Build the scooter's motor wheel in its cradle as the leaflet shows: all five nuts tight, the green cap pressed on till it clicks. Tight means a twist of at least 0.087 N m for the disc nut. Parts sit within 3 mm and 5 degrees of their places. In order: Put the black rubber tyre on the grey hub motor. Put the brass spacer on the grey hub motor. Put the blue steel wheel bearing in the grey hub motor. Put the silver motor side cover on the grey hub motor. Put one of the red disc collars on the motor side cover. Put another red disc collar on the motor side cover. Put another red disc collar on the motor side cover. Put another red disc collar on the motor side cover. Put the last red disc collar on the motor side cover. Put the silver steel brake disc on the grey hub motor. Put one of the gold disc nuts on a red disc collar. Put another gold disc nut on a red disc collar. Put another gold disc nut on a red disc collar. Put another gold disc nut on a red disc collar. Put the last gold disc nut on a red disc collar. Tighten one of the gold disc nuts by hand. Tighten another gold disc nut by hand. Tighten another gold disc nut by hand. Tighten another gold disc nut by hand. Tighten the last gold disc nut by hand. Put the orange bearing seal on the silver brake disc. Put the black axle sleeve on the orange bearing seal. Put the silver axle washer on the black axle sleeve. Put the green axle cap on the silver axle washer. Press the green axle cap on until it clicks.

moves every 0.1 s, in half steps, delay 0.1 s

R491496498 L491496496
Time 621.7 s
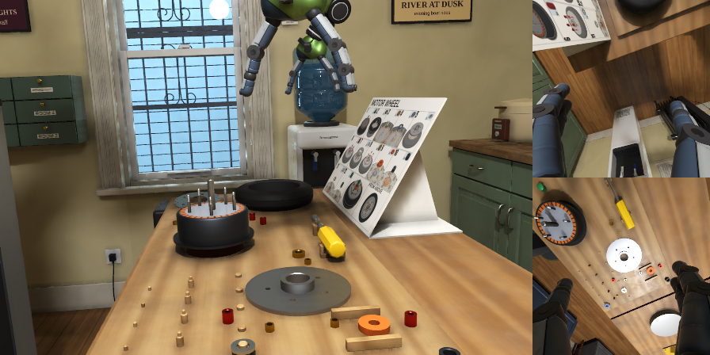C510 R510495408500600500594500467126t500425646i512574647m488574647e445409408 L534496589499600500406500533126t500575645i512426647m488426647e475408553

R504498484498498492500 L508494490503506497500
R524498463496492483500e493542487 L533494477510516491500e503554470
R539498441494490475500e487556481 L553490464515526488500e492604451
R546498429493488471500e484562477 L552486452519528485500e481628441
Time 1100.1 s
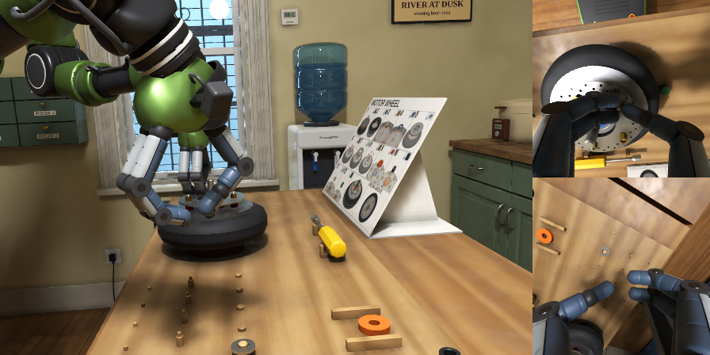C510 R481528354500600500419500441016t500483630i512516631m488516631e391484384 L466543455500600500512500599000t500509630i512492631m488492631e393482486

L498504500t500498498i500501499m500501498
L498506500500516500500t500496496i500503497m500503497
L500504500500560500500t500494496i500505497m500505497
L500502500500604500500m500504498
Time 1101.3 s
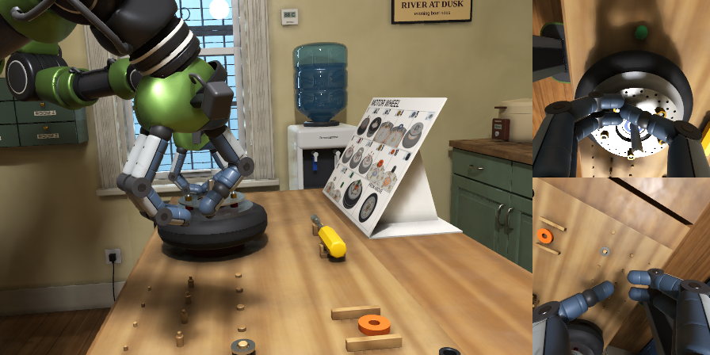C510 R481528354500600500419500441016t500483630i512516631m488516631e391484383 L467544454498600500600502492000t500507627i512494629m488496628e375484498

hold
L497502503
hold
Lt500499500i500501500m500499501
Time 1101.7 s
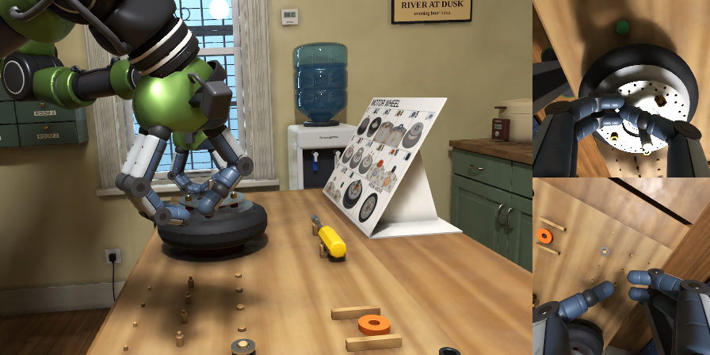C510 R481528353500600500419500441016t500483630i512516631m488516631e391484383 L467544454500600500598500478000t500506627i512494629m488496628e373484498

L497500503t500500501i500499500m500498501
L495496503t500504501i500496501m500494502
L495494503t500508501i500492501m500490502
Lt500508501i500492501m500490502
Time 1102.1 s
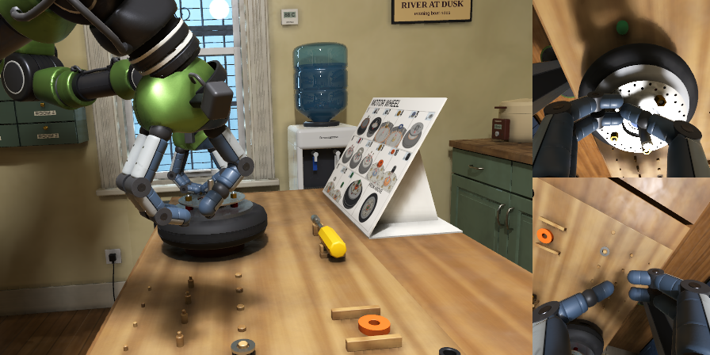C510 R481528354500600500419500441016t500483630i512516631m488516631e391484383 L467543454500600500598500478000t500509629i512492629m488494628e373484498

Li500494501m500491502
Lm500496501
Lm500499500
hold
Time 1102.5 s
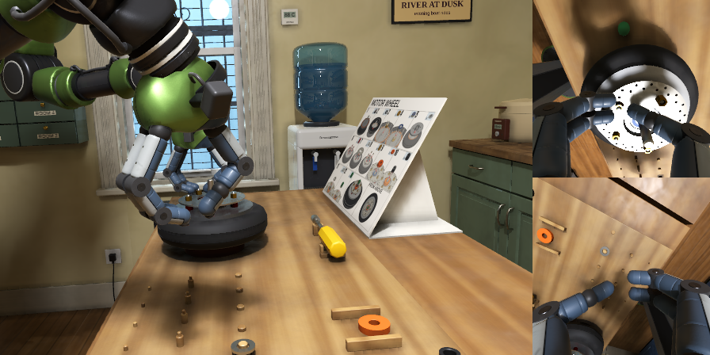C510 R481528354500600500419500441016t500483630i512516631m488516631e391484383 L467543454500600500598500478014t500516630i512485631m488485630e373484498

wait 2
L498500500500496500500
L499500502500476500500
L499500502500452500500
L499498502500432500500
L499498502500424500500
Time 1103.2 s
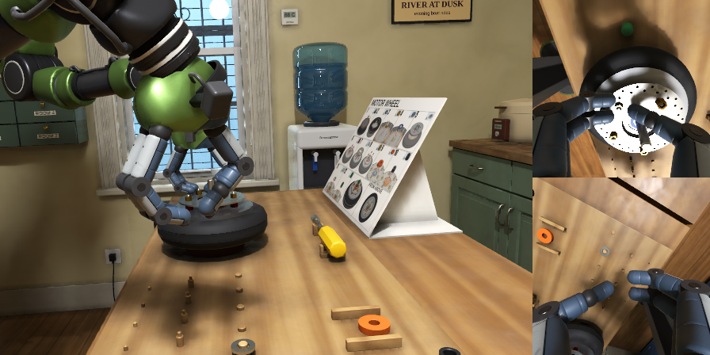C510 R481528354500600500419500441016t500483630i512516631m488516631e391484383 L467543454500600500600500493014t500516630i512485631m488485630e374484498

L499498502500420500500
L499498502500420500500
L499498502502420500500
L499498502502424500500
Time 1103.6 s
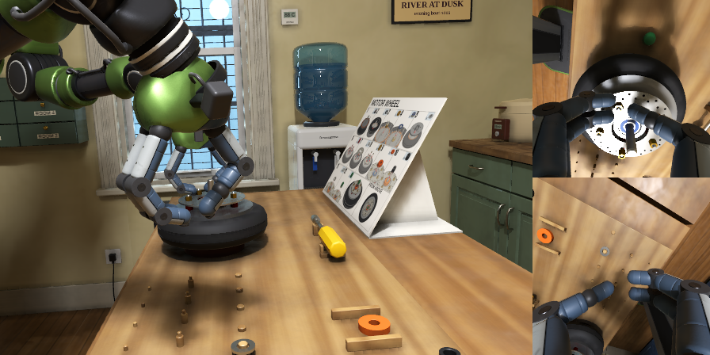C510 R481528354500600500419500441016t500483630i512516631m488516631e391484383 L467543454500600499593500537014t500516630i512485631m488485630e379484495

L495498503502444500500
L492500502
L490500502
L490500502
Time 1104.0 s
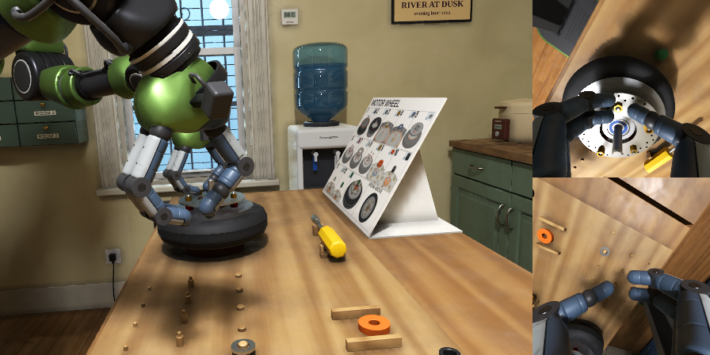C510 R481528353500600500419500441016t500483630i512516631m488516631e391484384 L466543455500600500578500563014t500516630i512485631m488485630e381484493

L493498504
L495498503
hold
hold
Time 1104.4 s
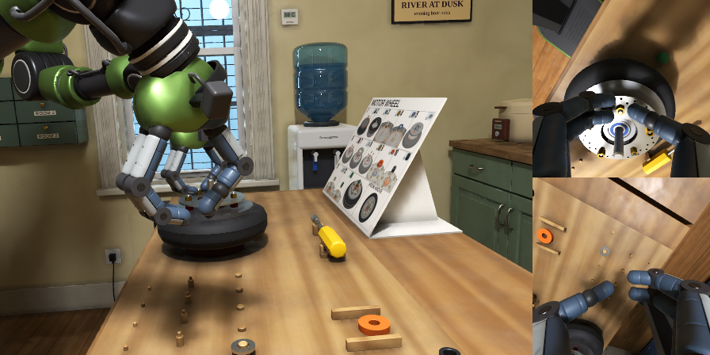C510 R481528354500600500419500441016t500483630i512516631m488516631e391484384 L465543455500600500578500563014t500516630i512485631m488485630e381484493

hold
Lt500495500i500505500m500505500
hold
Lt500495500i500505500m500505500
Lt500495500i500505500m500505500
Lt500499500i500505500m500500499
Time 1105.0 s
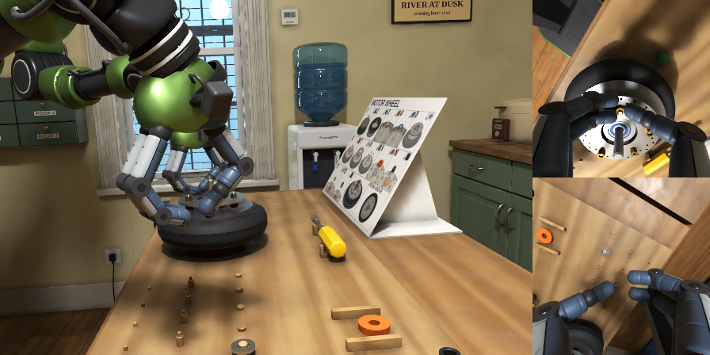C510 R481528354500600500419500441016t500483630i512516631m488516631e391484383 L465543455500600500578500563004t500511630i512490631m488489631e381484493

Li500505500m500500499
Lt500496497i500502498m500504498
Lt500489493i500505496m500509496
Lt500484488i500509493m500514493
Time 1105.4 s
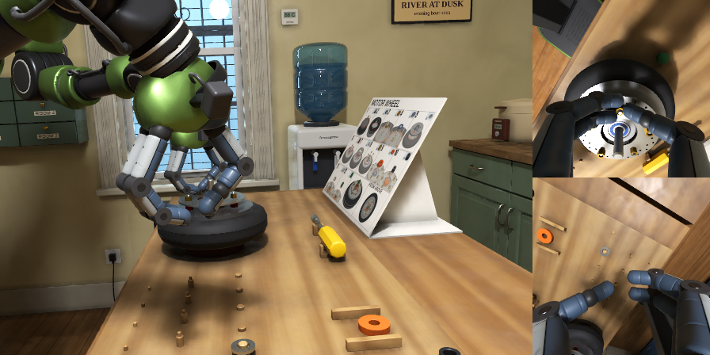C510 R481528354500600500419500441016t500483630i512516631m488516631e391484383 L465543455500600500578500563000t500509629i512495630m488489631e381484493

Lt500486490i500509494m500515491
Lm500517490
Lt500486491
Li500505497
L496504501
L496508501
L496512499
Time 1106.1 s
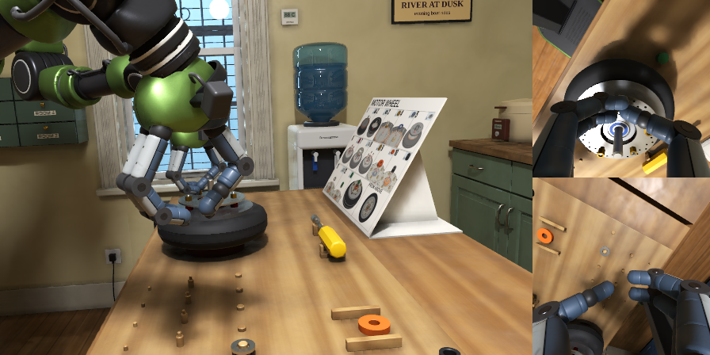C510 R481528354500600500419500441016t500483630i512516631m488516631e391484384 L466543455500600500578500563000t500507627i512500627m488489631e381484493

L496514499500504500500
L498514500500524500500
L498514500500548500500
L498514500500566502500t500485490m500517491
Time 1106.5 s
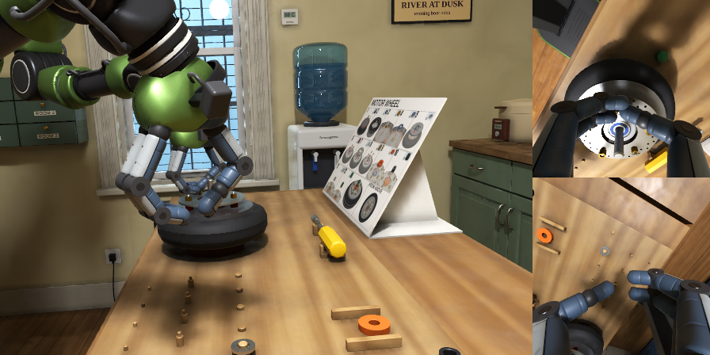C510 R481528354500600500419500441016t500483630i512516631m488516631e391484383 L466543455501600500584500555000t500506627i512500627m488488631e380484494

L498514500500574502500
L498514500500578500500
L498514500500578500500
L498512500502578500500
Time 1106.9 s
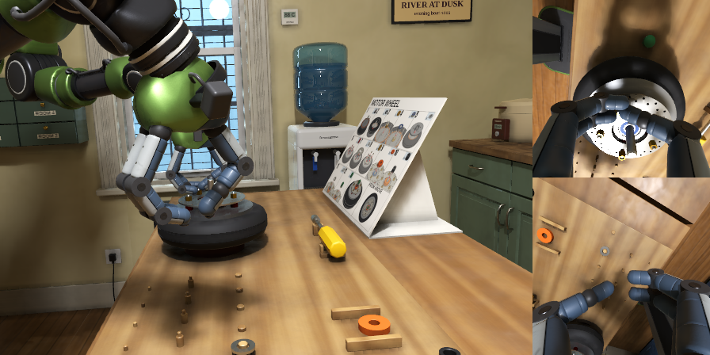C510 R481528354500600500419500441016t500483630i512516631m488516631e391484383 L466543455500600499599500516000t500506627i512500627m488488631e375484497

L498512500502574500500
L496512501502554500500
L496512501
hold
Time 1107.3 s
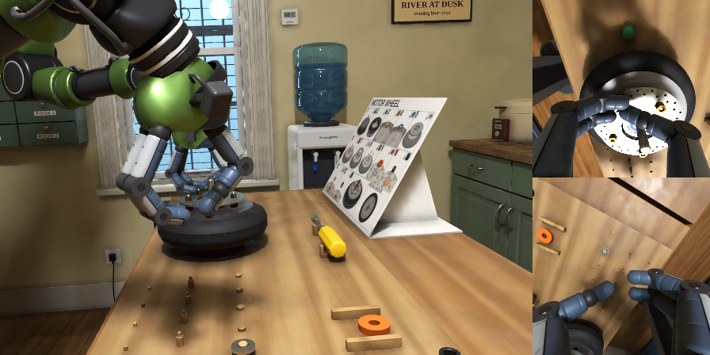C510 R481528354500600500419500441016t500483630i512516631m488516631e391484383 L467543455500600500599500483000t500506627i512500627m488488632e373484498

L494512501500506500500
hold
L494512501500502500500
hold
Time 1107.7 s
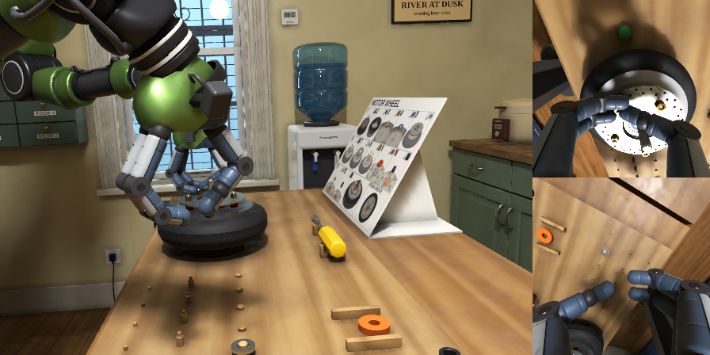C510 R481528354500600500419500441016t500483630i512516631m488516631e391484383 L467543455500600499598500481000t500506627i512500627m488487632e373484498

L494510501t500493496i500503499m500510496
L492508502t500501500i500501500m500501500
L492504502t500502500i500499500m500499500
L494502501t500503500i500497500m500497500
L494498501t500504501i500496500m500495500
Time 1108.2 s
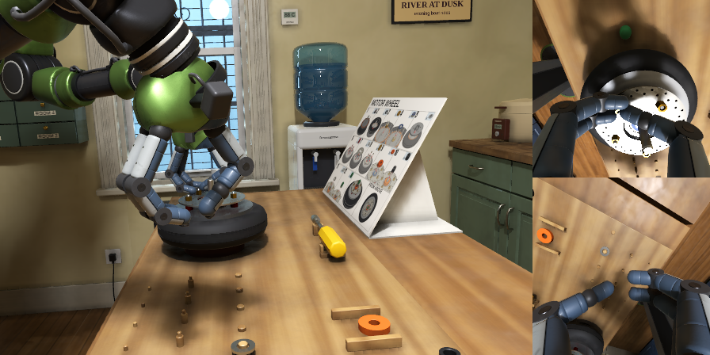C510 R481528354500600500419500441016t500483630i512516631m488516631e391484383 L467543455500600500598500481000t500508626i512498627m488487631e373484498

L496496501t500506501i500490501m500494500
Lt500508502i500490502
Lt500507503i500491503m500500499
Lt500503502m500503499
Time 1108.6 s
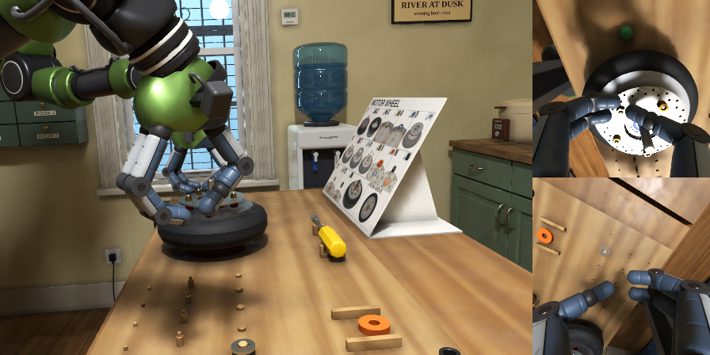C510 R481528354500600500419500441016t500483630i512516631m488516631e391484383 L466543455500600500598500481014t500516629i512487629m488482631e372484499

hold
hold
Li500499501
L498500500500496500500
L496500501500472500500
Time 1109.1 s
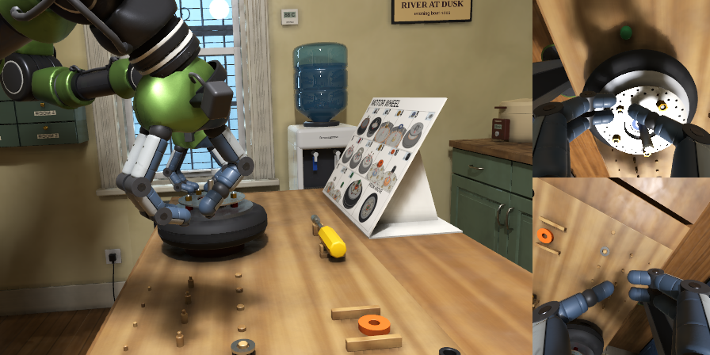C510 R481528354500600500419500441016t500483630i512516631m488516631e391484383 L467543455500600500598500481014t500516629i512486630m488485631e372484499

L494500500500446500500
L494498500500426500500
L494498500500418500500
L496498501500416500500
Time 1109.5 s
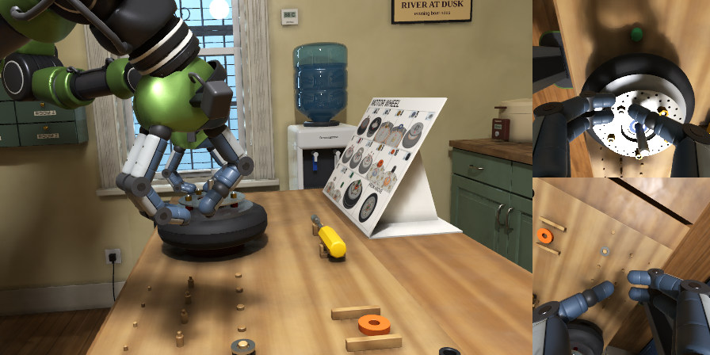C510 R481528354500600500419500441016t500483630i512516631m488516631e391484383 L466543455500600500600500509014t500516629i512485631m488485631e375484498

L496498499502414500500
L496498499502414500500
L495498497502414500500
L495500497500414500500
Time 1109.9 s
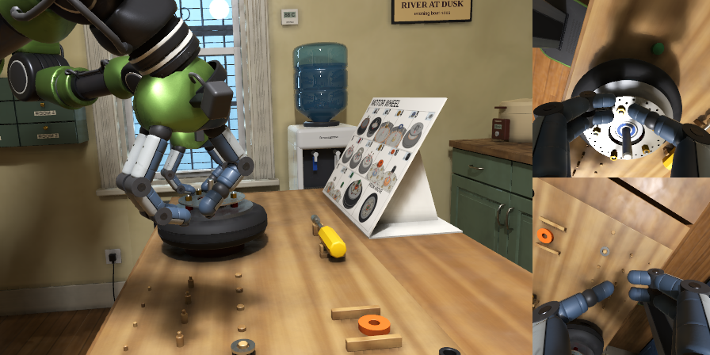C510 R481528354500600500419500441016t500483630i512516631m488516631e391484383 L465543455500600500584500554014t500516629i512485631m488485631e380484494

L497498497500418500500
L498498499500440500500
hold
hold
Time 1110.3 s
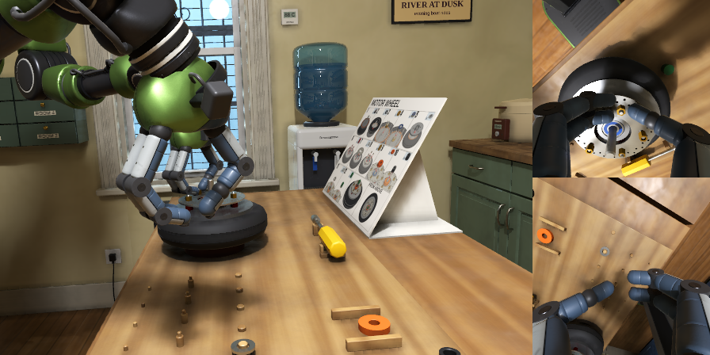C510 R481528354500600500419500441016t500483630i512516631m488516631e391484384 L465543454500600499555500584014t500516629i512485631m488485631e385484490

hold
hold
Lt500496500i500504500m500504500
Lt500495500i500505500m500505500
Lt500495500i500505500m500505500
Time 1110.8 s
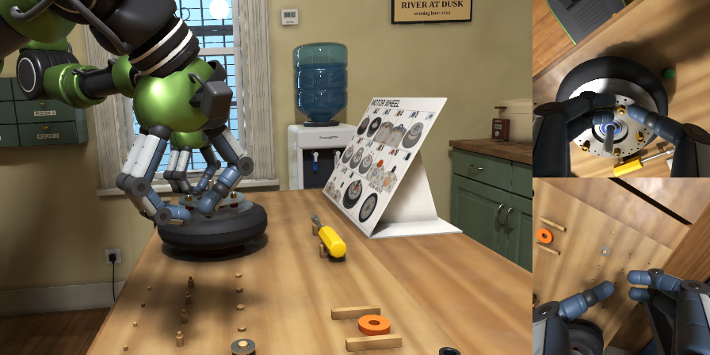C510 R481528354500600500419500441016t500483630i512516631m488516631e391484384 L465543454500600500552500585010t500514629i512487631m488487631e386484490

Lt500495500i500505500m500505500
Lt500501500i500505500m500505500
Lt500499500i500503500m500501500
Lt500493495i500504497m500505496
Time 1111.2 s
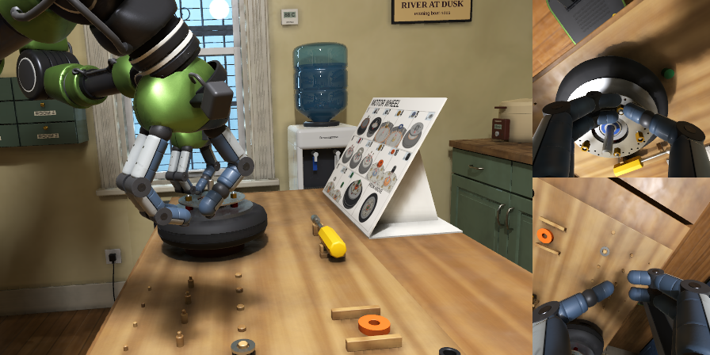C510 R481528354500600500419500441016t500483630i512516631m488516631e391484384 L465543454500600500552500585003t500512630i512493631m488490631e386484490

Lt500486490i500507494m500509493
Lt500483487i500510492m500513491
Lt500487491i500508495m500514491
L496500501t500487491m500516490
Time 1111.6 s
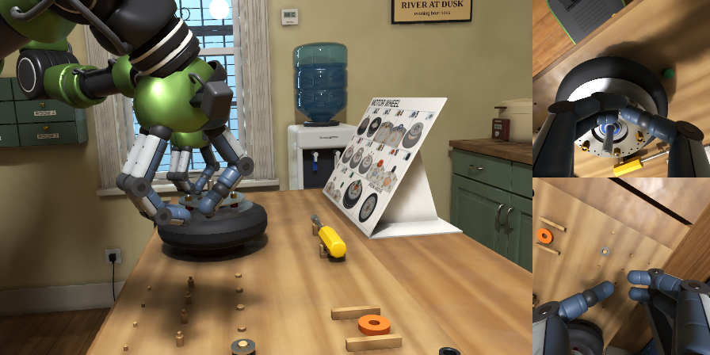C510 R481528354500600500419500441016t500483630i512516631m488516631e391484384 L465543455500600500552500585000t500508627i512499626m488490631e386484490

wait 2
L496504501
L496506501
L496510501
L496512501500504500500
L496514501500524500500
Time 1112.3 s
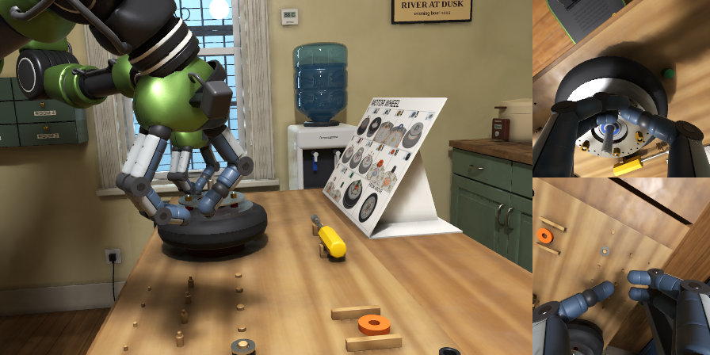C510 R481528354500600500419500441016t500483630i512516631m488516631e391484384 L465543455500600499553500585000t500508627i512500626m488489631e385484490

L499512502500548500500t500487493m500517490
L499512502502566501500
L499512502502574501500
L499512502502578500500
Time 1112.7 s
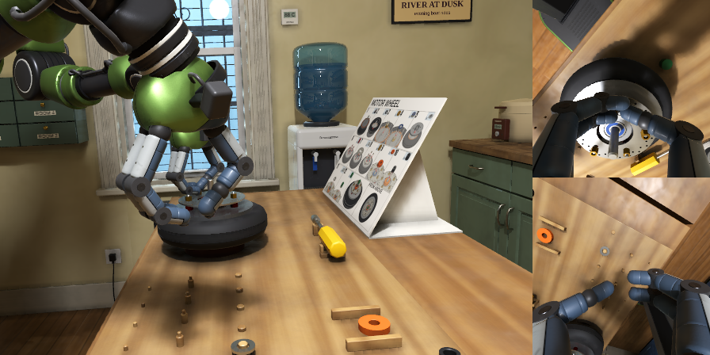C510 R481528354500600500419500441016t500483630i512516631m488516631e391484383 L465543455500600500575500566000t500507627i512500626m488489631e382484493

L499512502500578500500
L499512502500580500500t500488493m500518488
L499510502500574500500
L498510500502554500500
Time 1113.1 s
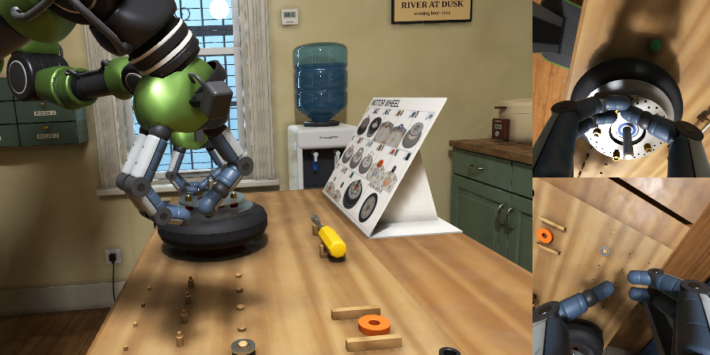C510 R481528354500600500419500441016t500483630i512516631m488516631e391484383 L466543455500600499596500528000t500508627i512500626m488489630e376484497

L497510503502532500500
hold
hold
L495510503
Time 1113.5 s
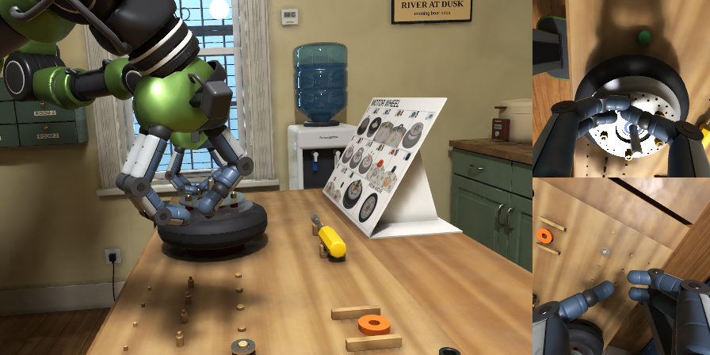C510 R481528354500600500419500441016t500483630i512516631m488516631e391484383 L466543455501600500599500515000t500507626i512500626m488489630e375484497

Lt500489495
L495508503t500494498i500502499m500510495
L495506503t500500499i500501500m500501500
L495504503t500502500i500499500m500499500
L495500503t500503500i500497500m500497500
Lt500504501i500496500m500495500
L496496501t500506502i500490502m500495500
